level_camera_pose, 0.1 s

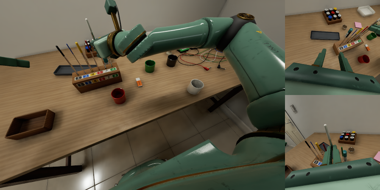R -175 183 374, -76 26 60, 62 -1 78, 6. L -376 176 241, 14 72 68, 98 0 -20, 42. Base. Camera 1189, 0 82 57, 100 0 0
R456546344424526560562499578006 L406544310514572568598500480042 B500500500

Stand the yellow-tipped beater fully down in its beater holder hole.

R457547343424526560562499578000
